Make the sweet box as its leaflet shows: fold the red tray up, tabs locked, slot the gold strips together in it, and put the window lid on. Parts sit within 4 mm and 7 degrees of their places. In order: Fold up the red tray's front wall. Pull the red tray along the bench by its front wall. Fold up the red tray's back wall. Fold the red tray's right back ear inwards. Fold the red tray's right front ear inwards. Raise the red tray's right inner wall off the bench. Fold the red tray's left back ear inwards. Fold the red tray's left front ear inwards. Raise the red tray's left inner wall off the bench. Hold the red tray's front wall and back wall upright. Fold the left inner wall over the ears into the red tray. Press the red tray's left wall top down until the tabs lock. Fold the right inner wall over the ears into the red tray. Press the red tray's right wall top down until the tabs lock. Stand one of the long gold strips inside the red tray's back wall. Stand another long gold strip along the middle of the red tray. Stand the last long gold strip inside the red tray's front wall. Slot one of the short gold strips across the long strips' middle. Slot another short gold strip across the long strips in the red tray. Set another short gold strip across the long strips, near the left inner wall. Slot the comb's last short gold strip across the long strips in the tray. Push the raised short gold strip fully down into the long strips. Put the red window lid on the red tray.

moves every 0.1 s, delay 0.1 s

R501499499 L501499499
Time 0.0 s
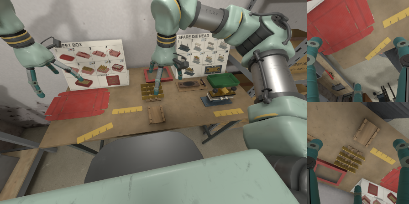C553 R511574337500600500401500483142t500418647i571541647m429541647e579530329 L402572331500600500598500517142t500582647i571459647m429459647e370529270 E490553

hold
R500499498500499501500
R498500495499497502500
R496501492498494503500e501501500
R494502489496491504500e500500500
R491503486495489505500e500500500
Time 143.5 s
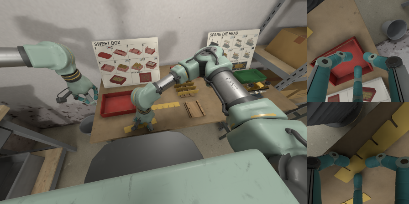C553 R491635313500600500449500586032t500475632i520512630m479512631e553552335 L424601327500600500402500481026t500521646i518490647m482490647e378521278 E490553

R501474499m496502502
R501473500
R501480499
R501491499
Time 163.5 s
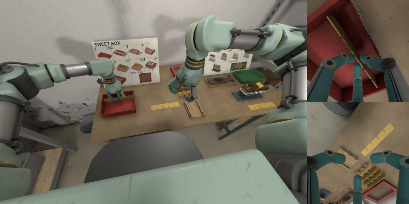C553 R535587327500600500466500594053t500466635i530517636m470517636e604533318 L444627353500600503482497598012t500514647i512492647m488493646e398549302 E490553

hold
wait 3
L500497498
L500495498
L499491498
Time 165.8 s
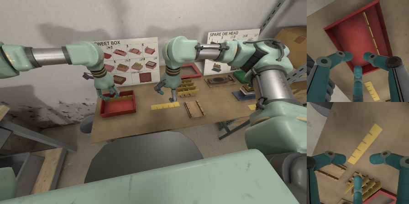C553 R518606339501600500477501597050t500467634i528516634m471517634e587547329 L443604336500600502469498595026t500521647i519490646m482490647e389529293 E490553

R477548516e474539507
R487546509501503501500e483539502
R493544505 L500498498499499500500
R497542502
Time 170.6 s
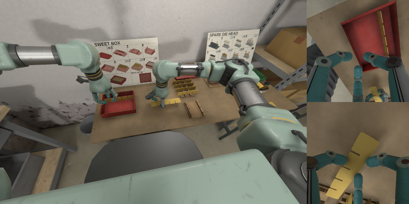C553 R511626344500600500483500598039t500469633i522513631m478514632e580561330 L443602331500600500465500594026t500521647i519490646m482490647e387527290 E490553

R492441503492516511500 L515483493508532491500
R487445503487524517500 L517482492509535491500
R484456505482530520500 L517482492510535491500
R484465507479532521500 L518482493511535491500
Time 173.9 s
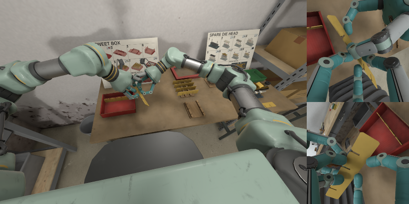C553 R479596343424549457543587523039t500469632i522513631m478514632e582569328 L481591334544586526575449543015t500515646i514492647m486492646e389549296 E490553

Lt500495500i496503500m504502500
Lt500495500i496503500m504502500
Lt500495500i495502500m504502500
Lt500501500i495502500m504503500
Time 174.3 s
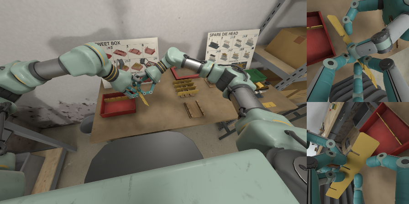C553 R479597344424549457543587523039t500469633i522513631m478514632e582569328 L481591334544586526575449543007t500511647i510495647m490494647e389549296 E490553

Lt500501500i499500500m504503500
Lm505503499
Lt500497499i498502499m502501499
hold
Li497502499
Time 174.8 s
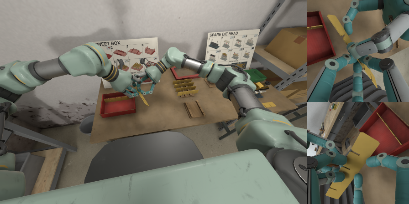C553 R479597343424549457543587523039t500469632i522513632m478514632e582569328 L481591334544586526575449543003t500511647i507495647m493495647e389549296 E490553

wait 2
Rt500503499m502498499
Rt500501501i502500502m498500501
Rt500498502i507503503m493503503
Rt500497503i508504504m492504504
Rt500496502i507504503m492504503
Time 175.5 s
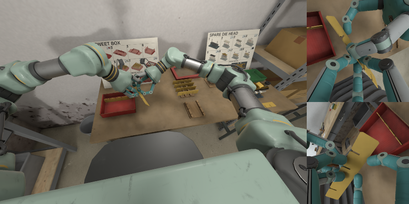C553 R479596343424549457543587523047t500467634i527515634m473516634e582569328 L481591334544586526575449543003t500511647i507495647m493495647e389549296 E490553

Rm496502501
R504496501t500499500i501501500m499500500
R511491505
R522484511e507498498
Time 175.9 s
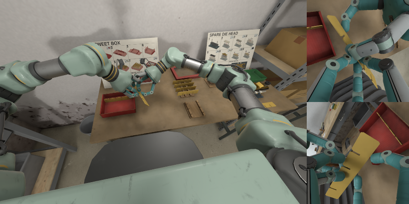C553 R480596344424549457543587523053t500465635i530518636m470518635e582568328 L481591334544586526575449543003t500511647i507495647m493495647e389549296 E490553

R533476517e511494497
R533477517
R524483511
hold
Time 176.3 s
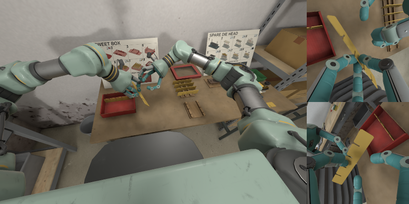C553 R490590349424549457543587523053t500465635i530518635m470517635e586567327 L481591334544586526575449543003t500511647i507495647m493495647e389549296 E490553

hold
R499498499
hold
R502498498502499499500 L497500499499498500500
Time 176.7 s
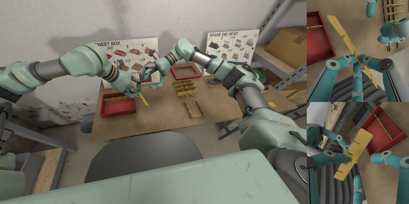C553 R490589350424549457543587523053t500465635i530518635m470517635e587566327 L481591334544586525575449543003t500511647i507495647m493495647e389549296 E490553

R513493492513493497500 L485506503491486502500
R526489485526486494500 L471514508482473504500
R536488478537479492500 L460519512475461507500
R542491475541474489500 L455522514474455509500
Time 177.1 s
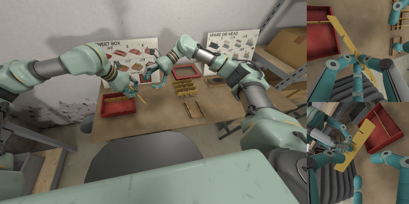C553 R497587346432561460543578547053t500465635i530518635m470517635e592561326 L473595336536591521564460566003t500511647i507495647m493495647e389546295 E490553

R544495473541470487500 L454522514475453510500e507477504
R545496474539467486500 L453523514478452512500
R544497474536465484500 L453523514481451513500
R544498474533463483500 L454525513483452515500
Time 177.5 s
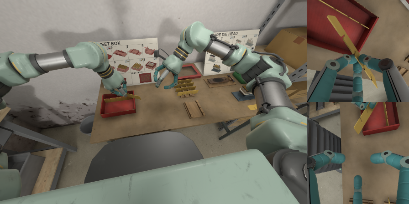C553 R512587339454585474527541587053t500465635i530518635m470517635e600553322 L458604341516598509522488597003t500511647i507495647m493495647e390539296 E490553

R544498474530461480500 L461531511488459513500
R544498473527460479500 L471537508491470511500
R543498473524459477500 L483530504496482507500
R541498474520460477500e502478497
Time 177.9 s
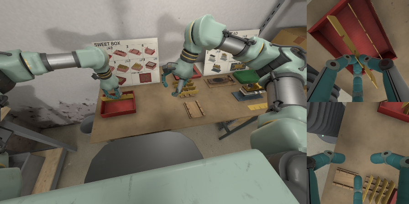C553 R527587331483598491490508599053t500465635i530518635m470517635e604544320 L446615344501600500484500599003t500511647i507495647m493495647e394540299 E490553

R529498481513471482500e498486500
R516498489507484489500 L499500499
R505499496
hold
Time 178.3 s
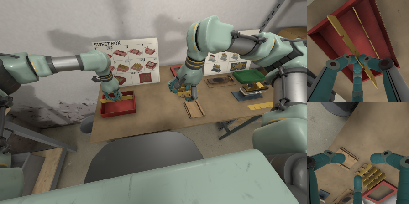C553 R535587327500600501466499594053t500465635i530518635m470517635e604540320 L446616345500600500482500598003t500511647i507495647m493495647e394540299 E490553

hold
hold
hold
hold
R499498497
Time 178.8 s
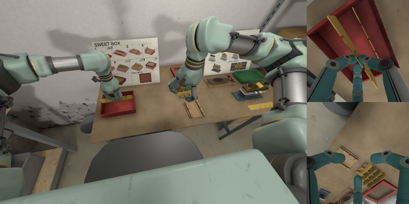C553 R535587327500600501466499594053t500465635i530518635m470517635e604540320 L446616344500600500482500598003t500511647i507495647m493495647e394540299 E490553

hold
hold
hold
R500499499 L501499498499500500500
L501500498499501501500
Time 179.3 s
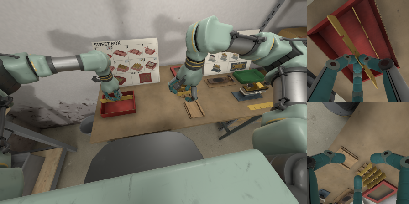C553 R535587327500600501466500594053t500465635i530518635m470517635e604540320 L446616344500600500482500598003t500511647i507495647m493495647e394540299 E490553

L501504498
L500508498
L500515498
L500519499
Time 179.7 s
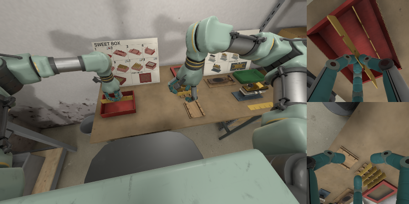C553 R535587327500600501466500594053t500465635i530518635m470517635e604540320 L446619344499600499482501598003t500511647i507495647m493495647e395542300 E490553

L500521499
L500519499
L500515498500500500500
L500511498
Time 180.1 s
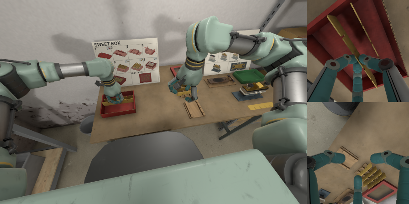C553 R535587327500600501466500594053t500465635i530518635m470517635e604540320 L446625344499600499482501598003t500511647i507495647m493495647e395546300 E490553

L500506499
L500503499
hold
hold
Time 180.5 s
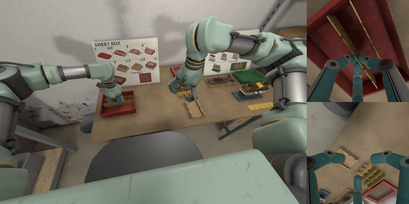C553 R535587327500600501466500594053t500465635i530518635m470517635e604540320 L446627344499600499482501598003t500511647i507495647m493495647e396548300 E490553

hold
Lt500499499i498501499m500501499
Lt500499500i499500500m500501500
Lt500501500i501500500m499500500
Lt500502500i502499500m498499500
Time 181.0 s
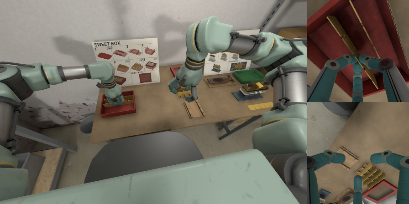C553 R535587327500600501466500594053t500465635i530518635m470517635e604540320 L446627344499600499482501598004t500511647i507495647m492495647e396548300 E490553

Lt500504500i504498500m497498500
Lm497498500
Lt500501500i504498500m497498500
Li502499500m498499500
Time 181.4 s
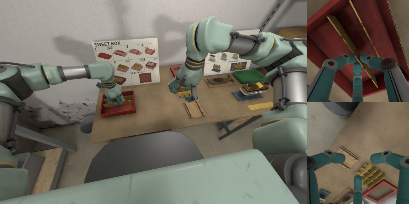C553 R535587327500600501466500594053t500465635i530518635m470517635e604540320 L446627344499600499482501598011t500515647i511493647m490493647e396548300 E490553

hold
hold
hold
hold
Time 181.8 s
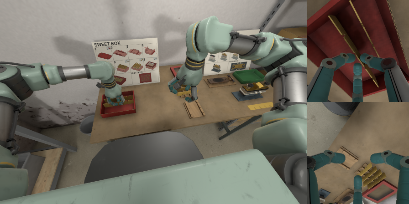C553 R535587327500600501466500594053t500465635i530518635m470517635e604540320 L446627344499600499482501598012t500514647i512492647m488493647e396548300 E490553

Li500501500
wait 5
L500499498
hold
hold
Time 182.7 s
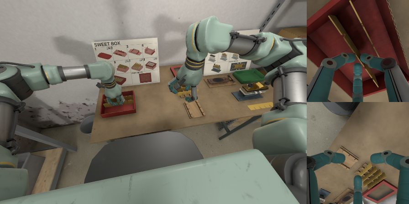C553 R535587327500600501466500594053t500465635i530518635m470517635e604540320 L446627344499600499482501598012t500514647i512493647m488493647e396548300 E490553

L500498498
hold
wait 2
L500499500
hold
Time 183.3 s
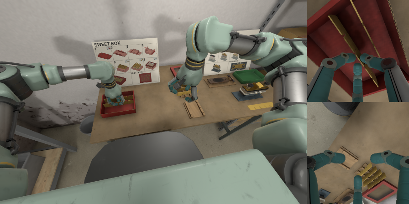C553 R535587327500600501466500594053t500465635i530518635m470517635e604540320 L446627344499600499482501598012t500514647i512493647m488493647e395548300 E490553

hold
hold
hold
L499499500
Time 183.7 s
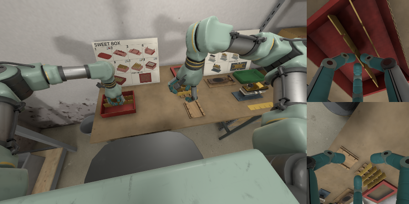C553 R535587327500600501466500594053t500465635i530518635m470517635e604540320 L446627344499600499482501598012t500514647i512493647m488493647e396548300 E490553

hold
hold
hold
hold
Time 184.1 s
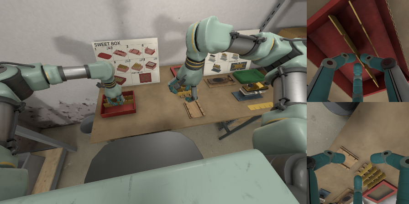C553 R535587327500600501466500594053t500465635i530518635m470517635e604540320 L446627344499600499482501598012t500514647i512493647m488493647e396548300 E490553

Lt500502500i503498500m497499500
hold
hold
hold
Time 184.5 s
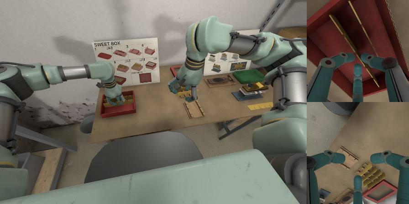C553 R535587327500600501466500594053t500465635i530518635m470517635e604540320 L446627344499600499482501598017t500516647i515492647m486492647e396548300 E490553

hold
hold
Lt500497498i496502498m504502498
Lt500491496i489506495m510506495
Lt500496499i495503498m504502498
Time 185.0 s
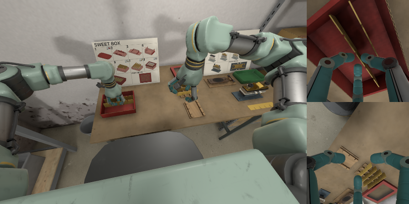C553 R535587327500600501466500594053t500465635i530518635m470517635e604540320 L446627344499600499482501598009t500513645i511493645m489494645e396548300 E490553

Lt500492497i490506495m510506495
Lt500489494i486508491m514508491
Lt500491495i489507493m511507493
Lt500494497i493504496m507504496
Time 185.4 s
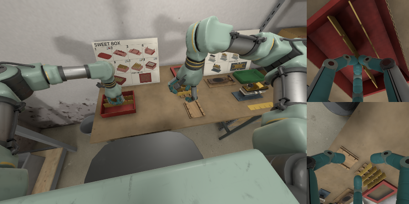C553 R535587327500600501466500594053t500465635i530518635m470517635e604540320 L446627344499600499482501598000t500509644i506496643m494496643e396548300 E490553

Lt500496499i497503498m503502499
Lt500498500i499501500m501501500
Lt500499500i500501500m500500501
Lt500501500i502499501m498499501
L500500498i502499501m498499501
Lt500501500i503499501m497499501
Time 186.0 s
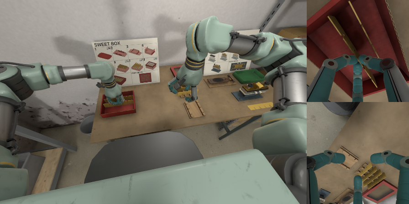C553 R535587327500600501466500594053t500465635i530518635m470517635e604540320 L446627344499600499482501598004t500511646i508495645m492495645e396548300 E490553

L500501497i502500501
L500501497
Lt500501501i501499501
hold
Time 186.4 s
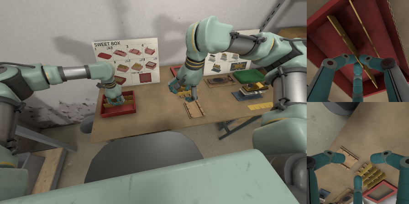C553 R535587327500600501466500594053t500465635i530518635m470517635e604540320 L446628344499600499482501598007t500512646i510494646m490494645e396548300 E490553

hold
L500499499t500501500i502499500m498499501
hold
Lm498499501
Li501500501
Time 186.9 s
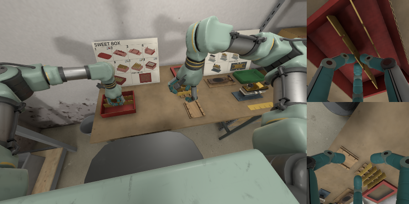C553 R535587327500600501466500594053t500465635i530518635m470517635e604540320 L446628344499600499482501598011t500514646i511493646m489493646e396548300 E490553

hold
hold
hold
hold
Lt500495500i495503499m504502500
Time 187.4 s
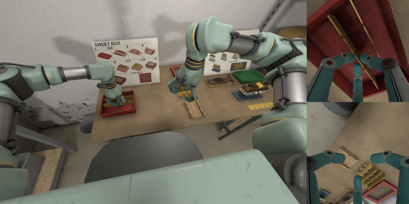C553 R535587327500600501466500594053t500465635i530518635m470517635e604540320 L446628344499600499482501598011t500514646i512493647m488493646e396548300 E490553

hold
Lt500495500i495503500m504502500
Lt500501500i501500500m504503500
Li501500500m504503500
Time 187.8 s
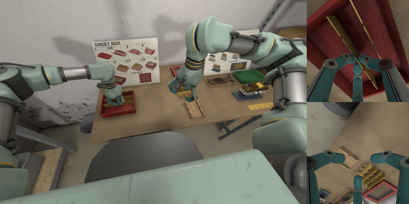C553 R535587327500600501466500594053t500465635i530518635m470517635e604540320 L446628344499600499482501598004t500510647i509495647m491494647e396548300 E490553

Lm505503499
Lt500497499i497502499m501501499
Lt500496499
hold
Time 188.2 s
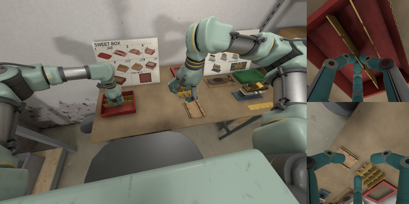C553 R535587327500600501466500594053t500465635i530518635m470517635e604540320 L446628344499600499482501598003t500511647i509495647m494496647e396548300 E490553

hold
hold
L499498499
L499497499
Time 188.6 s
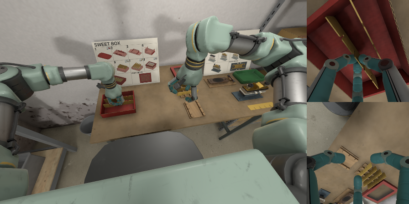C553 R535587327500600501466500594053t500465635i530518635m470517635e604540320 L446628344499600499482501598003t500510647i508495647m493495647e396548300 E490553

hold
hold
hold
L501498499500501501500
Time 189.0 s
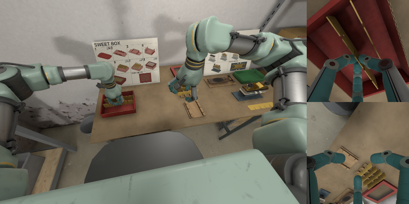C553 R535587327500600501466500594053t500465635i530518635m470517635e604540320 L446628344499600499482501598003t500510647i508495647m493495647e395548300 E490553

L501497499501501502500
hold
L501499499
L500500499
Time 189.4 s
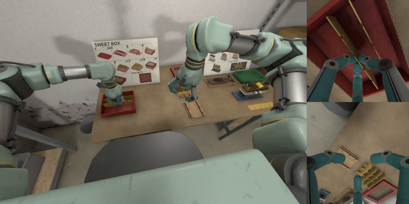C553 R535587327500600501466500594053t500465635i530518635m470517635e604540320 L446627344497600500483500599003t500510647i508495647m493495647e396547301 E490553

hold
hold
hold
Lt500498499i499501499m500501499
Lt500499500i500501500m500501500
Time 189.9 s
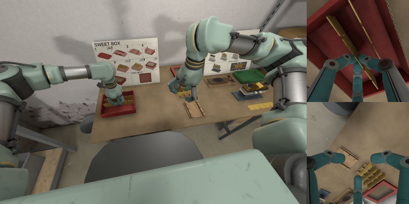C553 R535587327500600501466500594053t500465635i530518635m470517635e604540320 L446628344497600499483500599003t500510647i508495647m493495647e396548301 E490553

Lt500501500i501500500m499500500
Lt500502500i502499500m498499500
Lt500504500i503498500m497498500
Li503498500m497498500
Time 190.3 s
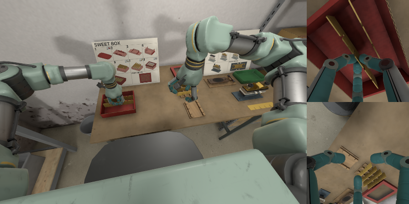C553 R535587327500600501466500594053t500465635i530518635m470517635e604540320 L446628344497600499483500599007t500513647i510494647m491494647e396548301 E490553

Lt500502500m496498500
hold
Lt500499499i501500500m499500500
hold
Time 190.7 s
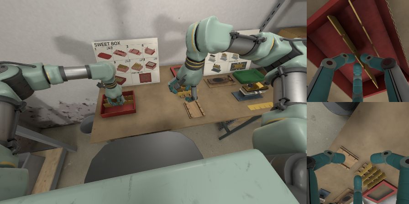C553 R535587327500600501466500594053t500465635i530518635m470517635e604540320 L446628344497600499483500599012t500514647i512493647m488492647e396548301 E490553

hold
hold
hold
hold
hold
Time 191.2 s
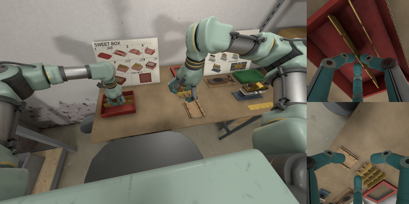C553 R535587327500600501466500594053t500465635i530518635m470517635e604540320 L446628344497600499483500599012t500514646i512493647m488493647e396548301 E490553

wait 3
L500498498
hold
hold
L500499498
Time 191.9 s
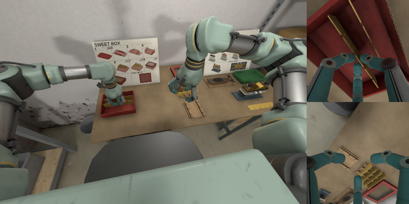C553 R535587327500600501466500594053t500465635i530518635m470517635e604540320 L446627344497600499483500599012t500514646i512493647m488493647e396547301 E490553

hold
hold
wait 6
L500499500
hold
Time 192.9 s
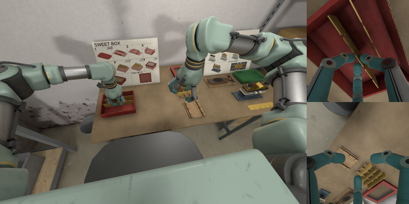C553 R535587327500600501466500594053t500465635i530518635m470517635e604540320 L446628344497600499483500599012t500514646i512493647m488493647e396548301 E490553

hold
hold
hold
hold
